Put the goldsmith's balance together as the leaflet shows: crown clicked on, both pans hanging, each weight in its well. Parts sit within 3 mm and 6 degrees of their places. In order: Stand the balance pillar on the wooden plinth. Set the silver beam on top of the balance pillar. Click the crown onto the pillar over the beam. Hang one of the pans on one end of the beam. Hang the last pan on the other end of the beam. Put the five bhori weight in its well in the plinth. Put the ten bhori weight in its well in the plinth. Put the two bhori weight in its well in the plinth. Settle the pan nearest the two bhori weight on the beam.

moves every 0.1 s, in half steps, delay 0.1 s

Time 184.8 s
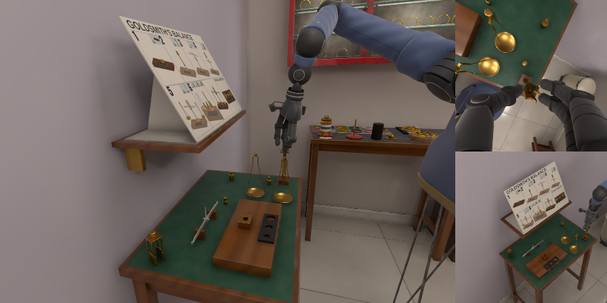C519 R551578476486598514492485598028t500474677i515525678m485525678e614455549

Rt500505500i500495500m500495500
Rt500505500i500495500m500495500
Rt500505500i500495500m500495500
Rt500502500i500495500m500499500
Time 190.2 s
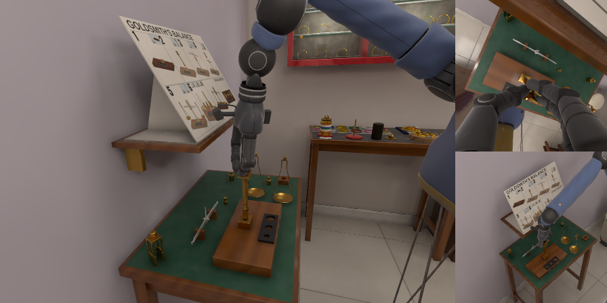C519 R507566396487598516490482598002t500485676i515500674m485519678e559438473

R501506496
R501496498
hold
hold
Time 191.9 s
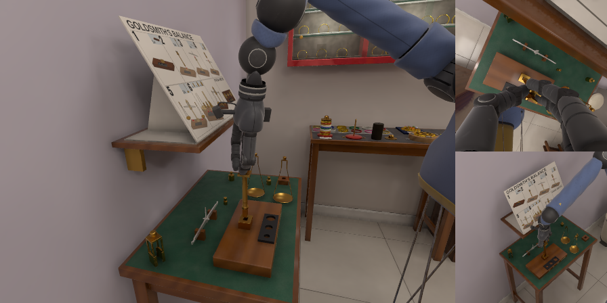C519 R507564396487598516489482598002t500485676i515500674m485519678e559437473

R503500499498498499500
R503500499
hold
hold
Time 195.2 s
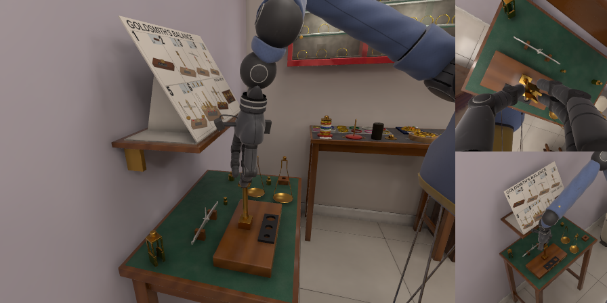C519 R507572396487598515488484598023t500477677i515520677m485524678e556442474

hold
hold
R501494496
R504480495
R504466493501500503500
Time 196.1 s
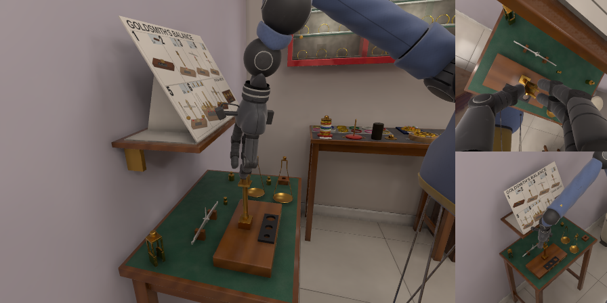C519 R506564395482597518488480597022t500477677i515521678m485522678e559436470

R481504494521492524500e506466415
R480514495523492527500
R478530497523492527500
R474548495522490522500
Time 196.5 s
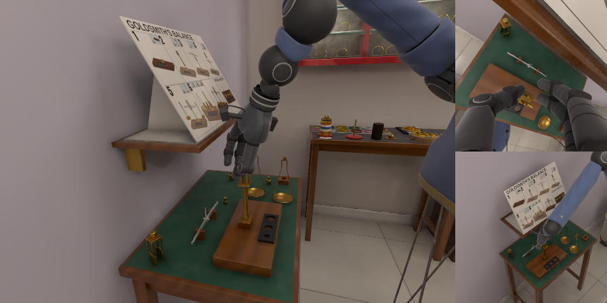C519 R502565394464588530488464592022t500477677i515521678m485522678e561427452

R465568497518488515500
R453580501514486507500
R446582505512488502500e453566463
R438574508507492498500e457564477
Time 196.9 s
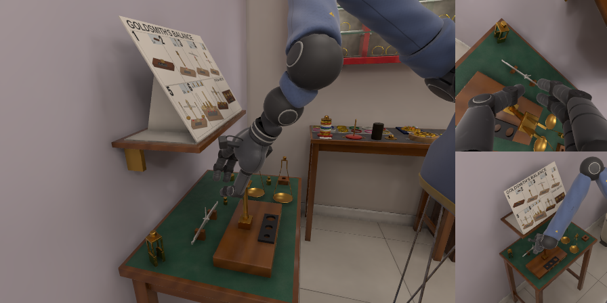C519 R493578394452579538485450585022t500477677i515521678m485522678e554436437

R429562510503494497500e455574514
R428554518498494493500
R443552531492492493500
R464540538487492494500e482552597
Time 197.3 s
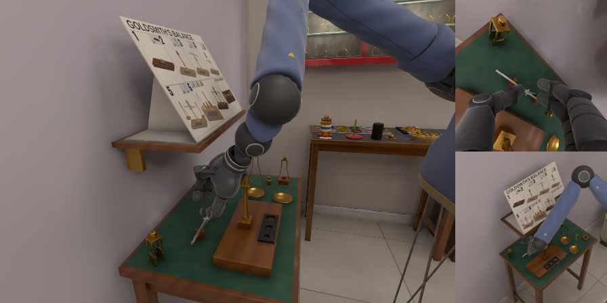C519 R478593397453580538479448583022t500477677i515521678m485522678e545450437

R495522532484494492500e493542614
R515508524483496494500e502534611
R521498513487496495500e505530590
R517496506491498495500e503526565
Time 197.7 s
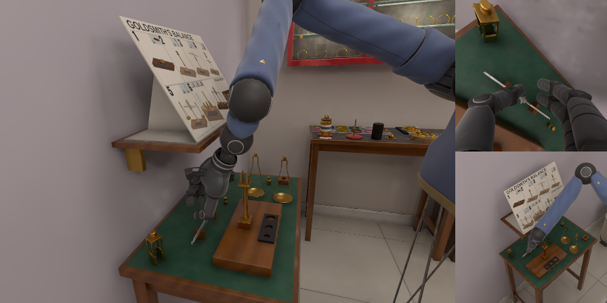C519 R475599403456585528473458587022t500477677i515521678m485522678e543457458

R508496501495500496500
hold
hold
hold
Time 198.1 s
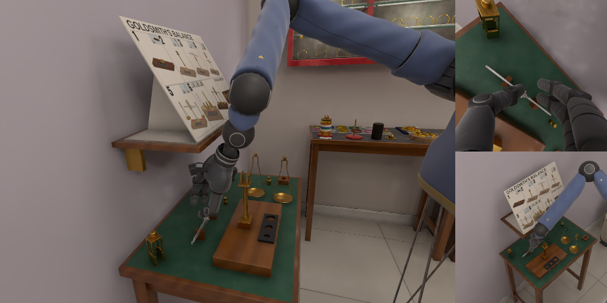C519 R477599405458588524471463588022t500477677i515521678m485522678e544460466

hold
hold
R503498499
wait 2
R504510499499500496500t500502500i500498500m500498500
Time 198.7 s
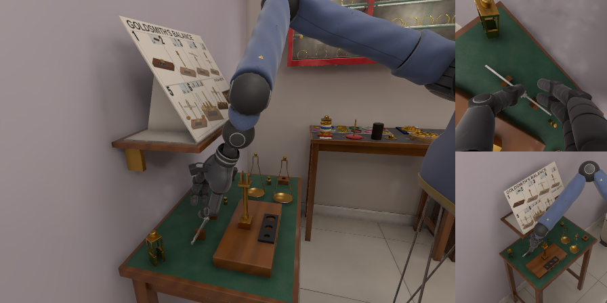C519 R477599405458588524471463588022t500477677i515521678m485522678e544460466

R508520501498500493500t500505500i500495500m500495500
R508522501496500492500t500505500
R507516498498500493500t500505500i500495500m500495500
Rt500505500i500495500m500495500
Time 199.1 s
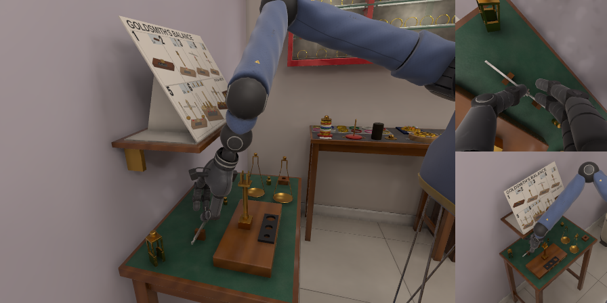C519 R478603405462590522470466589014t500481677i515517678m485518678e543463468

R503500497t500505500i500495500m500495500
Rt500505500i500495500m500495500
Rt500505500i500495500m500495500
Rt500505500i500495500m500495500
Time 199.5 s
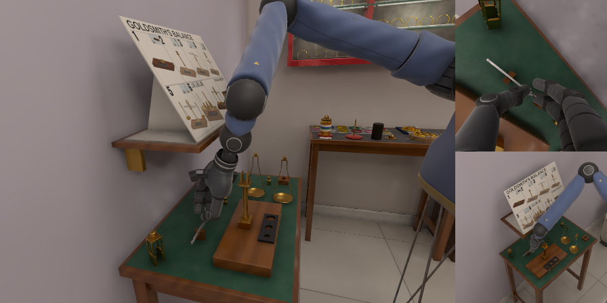C519 R479604405463590522469466589002t500488676i515512678m485512678e543464468

Ri500496500m500495500
Rt500502499i500498499m500498499
Rt500504497i500497498m500496497
Rt500506496i500496497m500494496
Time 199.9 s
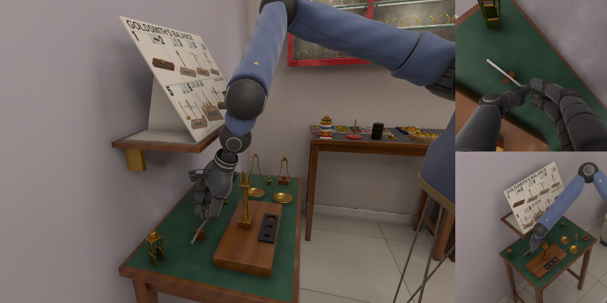C519 R479604405463590522469466589000t500490677i515507678m485510679e543464468

Rt500506497i500497498m500494497
Ri500497499
hold
hold
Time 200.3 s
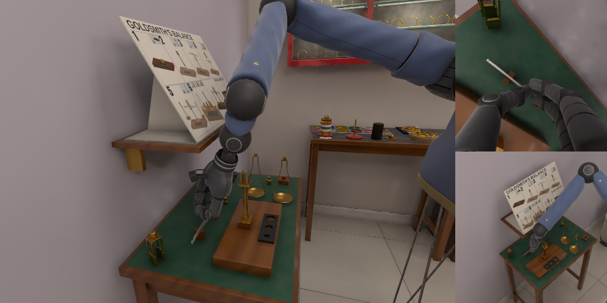C519 R479604405463590522469466589000t500491675i515505676m485510677e543464468

hold
Rt500503499i500499500m500497499
Rt500501500i500501500m500499500
Rt500498500i500502500m500502500
Rt500497500i500503500m500503500
Rt500496500i500504500m500504500
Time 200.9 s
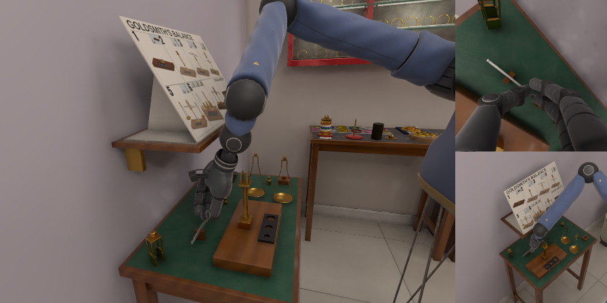C519 R479604405463590522469466589000t500490676i515506677m485511678e543464468

Rt500493500i500509501m500507500
Rt500493500i500509501m500505500
Ri500508501m500504500
Rt500497501
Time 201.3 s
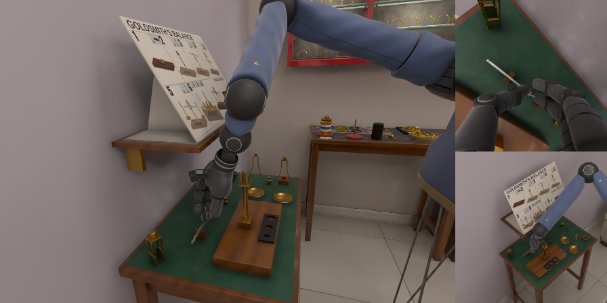C519 R479604405463590522469466589009t500484676i515514677m485517678e543464468

Rt500498501
Rt500498501
Rt500497501i500501500
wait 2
Rt500504500i500496500m500495500
R500498500
Rt500505500i500496500
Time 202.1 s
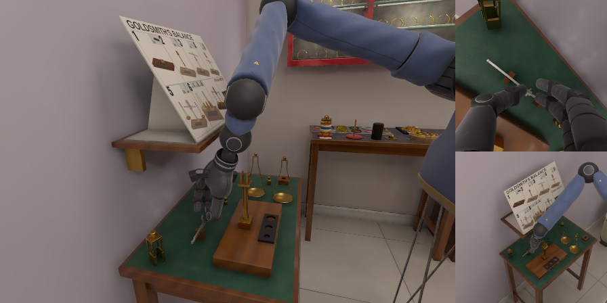C519 R479604405463590522469466589014t500481676i515518678m485518678e543464468

Rt500504500i500496500m500495500
Rt500504500i500496500m500495500
Rt500504500i500496500m500495500
Rt500504500i500495500m500495500
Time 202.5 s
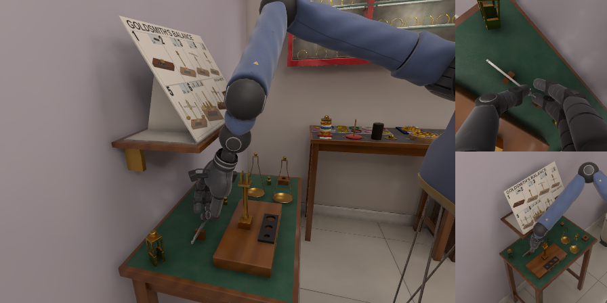C519 R478604405463590522469466589002t500487676i515513678m485511678e543464468

Rt500504500i500495500m500499500
Rt500501500i500500499m500499500
Rt500503498i500499499m500496498
Rt500505497i500498498m500493497
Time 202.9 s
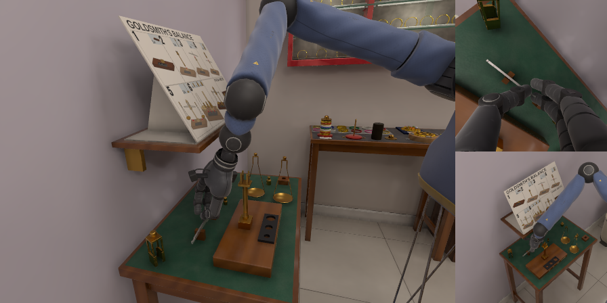C519 R478604405463590522469466589000t500490677i515508678m485510679e543464468

Rt500506497i500497499
Rt500506497i500497499m500493497
hold
Rt500505498
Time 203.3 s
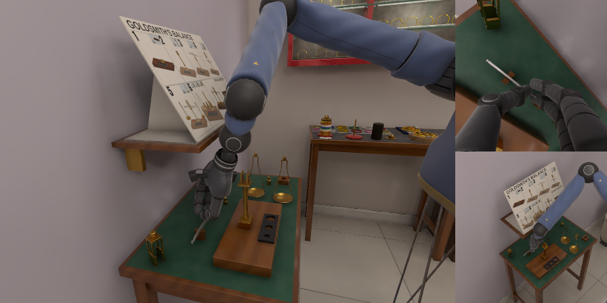C519 R478604405463590522469466589000t500491675i515506676m485509678e543464468

Rm500493497
R503494499
R503488499
R501484498
R501484498
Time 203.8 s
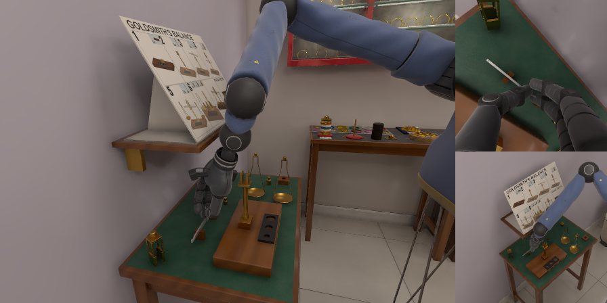C519 R478603405463590522469466589000t500491676i515506676m485509678e543463468

R499484497501500503500
R496484501502500507500
R490484505504498514500
R485488512507498517500
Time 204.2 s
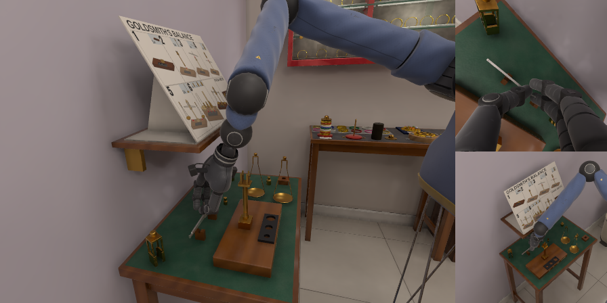C519 R477600406460589523471464589000t500491676i515506676m485509678e544461468

R484488528506496519500
R488488553501492522500
R506480570497490520500
R531470570495488515500e549480599
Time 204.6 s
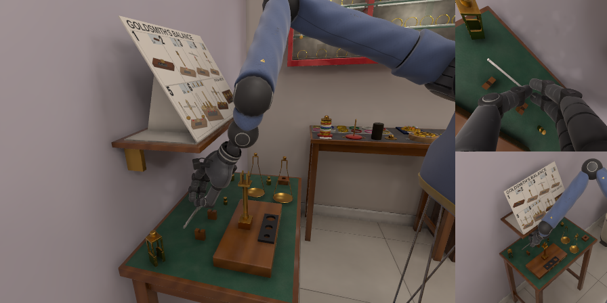C519 R474597415447582523473458587000t500491676i515506676m485509678e546460473

R556462553495490513500e549494603
R575460528499492515500e537508584
R580456508502494513500e527494545
R575444498503496510500e527466513
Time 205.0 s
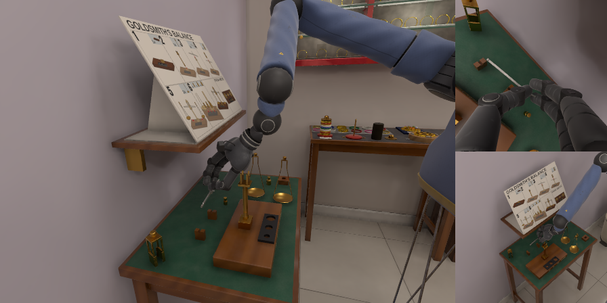C519 R486590425437576516471457586000t500491676i515506676m485509678e555457493

R568436492502500505500e528450497
R562428485501502504500e529442489
R553428476501504503500e529426464
R541432466502506501500e524422441
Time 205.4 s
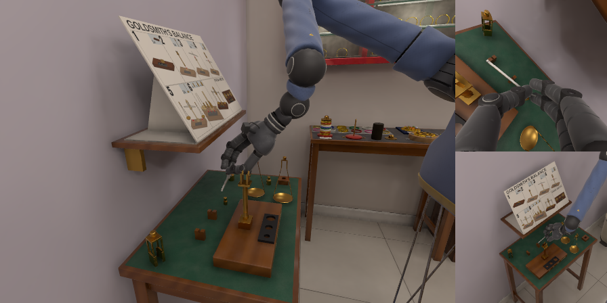C519 R500576423433572516473456585000t500491676i515506676m485509678e562447493

R531436453503508499500e516432429
R519440437503510499500e504442415
R511448425504510499500e500444394
R511460425505510498500e504446383
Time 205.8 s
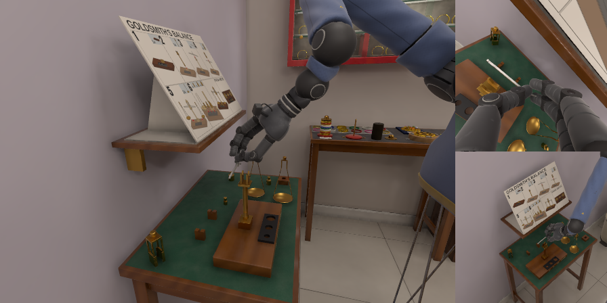C519 R506563413434572520477455586000t500491676i515506676m485509678e566431478

R513470431505510498500e516442379
R516484442505508498500e519452388
R514496452503506497500e507476418
R511506468
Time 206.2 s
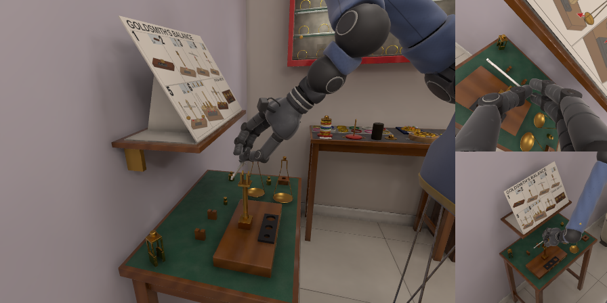C519 R509558400436572527482452586000t500491676i515506676m485509678e570419452

R506512481
R503508491
hold
hold
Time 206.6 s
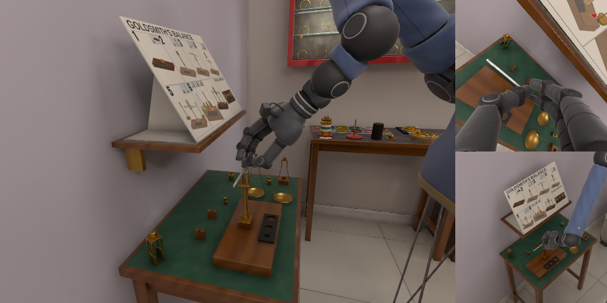C519 R510560396437573528483452586000t500491676i515506676m485509678e568419444

hold
R503498497502500501500
R502498494507500504500
R503500491514500509500e503492417
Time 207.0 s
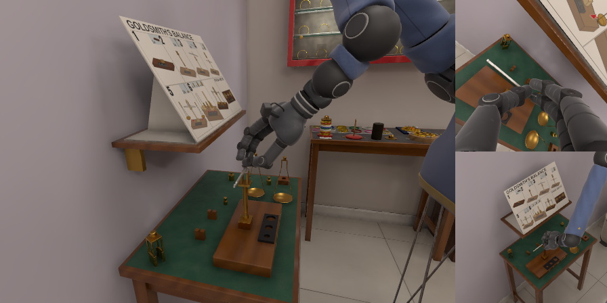C519 R510560396437572528483451586000t500491676i515506676m485509678e568418444

R503502491514498509500e512486409
R504504493e514488441
R503504499e508496477
R501506503
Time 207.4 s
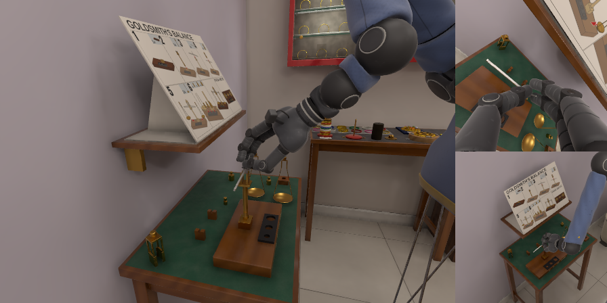C519 R510561395433566533485444582000t500491676i515506676m485509678e571416428

R503504499
R506500496
R506498496499502496500
R501500498496502488500m500492497
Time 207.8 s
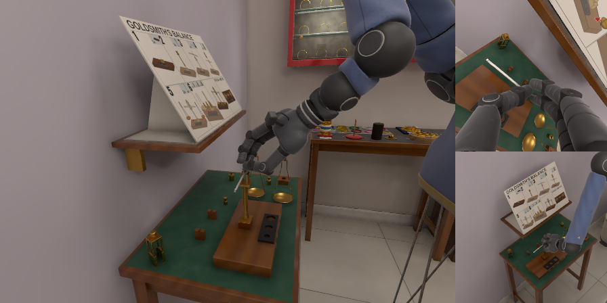C519 R511562395433567533484445582000t500491676i515506676m485509678e571416427

R494502500494500481500e485514580
R490502503491498476500e482524597
R489502502492500474500e485522592
R491502501491500476500e491520575
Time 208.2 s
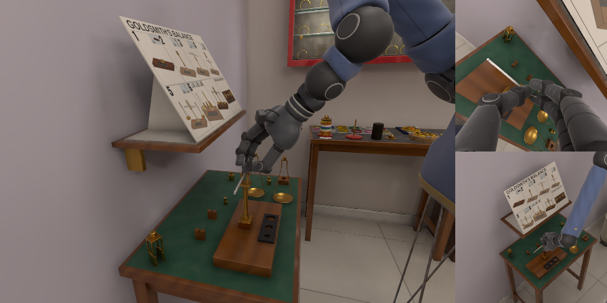C519 R509563396444578529477451584000t500491676i515506676m485509678e569418441

R492502499491500478500e493518563
R494500498492500480500
R496500499496500488500
hold
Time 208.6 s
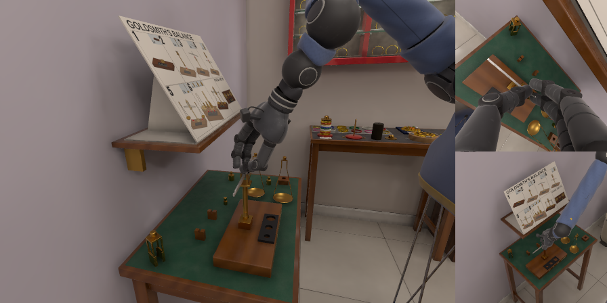C519 R508564396457587525470460587000t500491676i515506676m485509678e568421454

hold
R503496499500500500500
R503498499t500503499m500494498
Rt500501500m500498499
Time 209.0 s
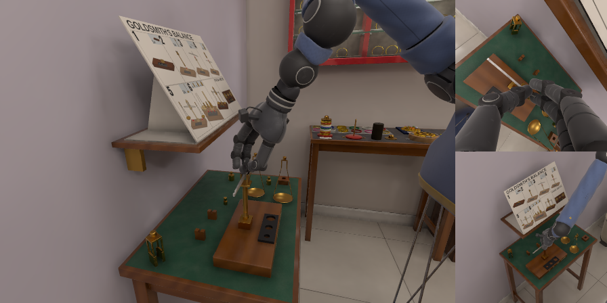C519 R507565396458587525469461587000t500491676i515506676m485509678e567421455

Rt500499500i500501500m500501500
Rt500498500i500503500m500502500
Rt500497499i500504500m500503499
Rt500496499i500505500m500504499
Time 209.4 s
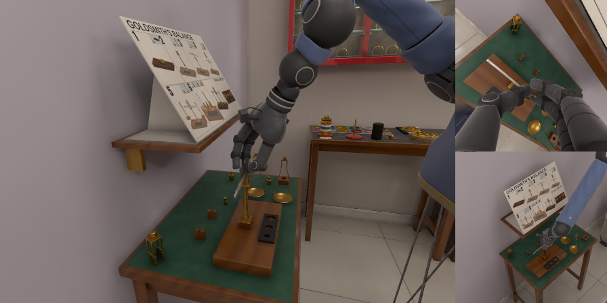C519 R507565396458587525469461587000t500489676i515507676m485511678e567422455

Rt500487500i500513501m500513500
Rt500484501i500517502m500516501
hold
Ri500509501m500507500
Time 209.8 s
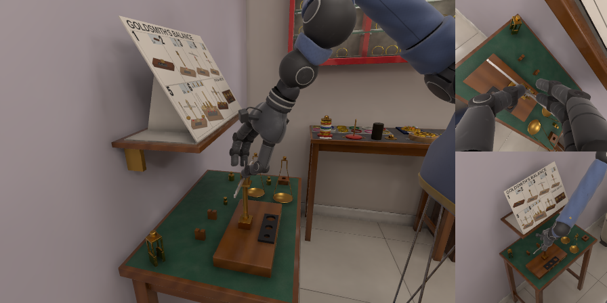C519 R507565396458587525469461587024t500476676i515521677m485523678e567422455

hold
hold
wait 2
R503494497
R510480491
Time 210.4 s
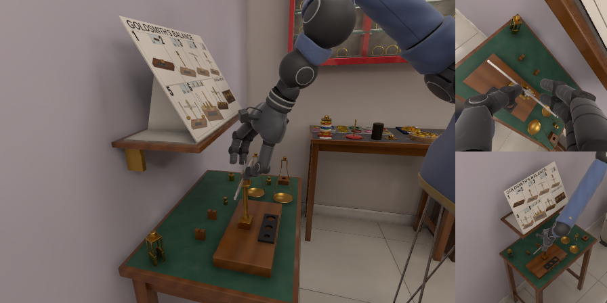C519 R507565396458587525469461587033t500472676i515527678m485528678e567422455

R515462480
R507456454501504504500
R490462429502508507500
R466492414501512509500e479510406
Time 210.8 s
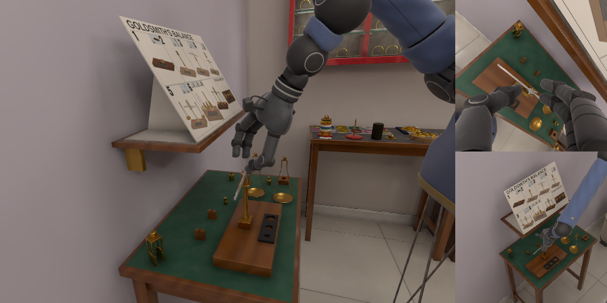C519 R509557390457587525472460587033t500472676i515527678m485528678e570418452

R449526415498514512500e460532400
R441550425498512512500e450550407
R438560439498512512500e448560419
R437566451497510509500e447570431
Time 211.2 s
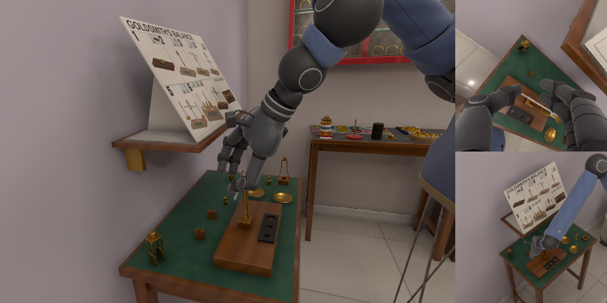C519 R498564372454584529483459590033t500472676i515527678m485528678e564423431

R431568460496510507500e450572447
R419560472494508504500
R408552483493506502500
R402540496492504499500e449578519
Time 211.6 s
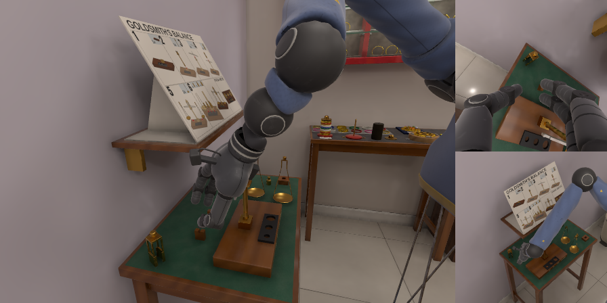C519 R481578364453583530492462592033t500472676i515527678m485528678e554438418

R401534511491504497500e447584545
R407532525489502496500e457572553
R417532533488500498500
R441526531490498499500
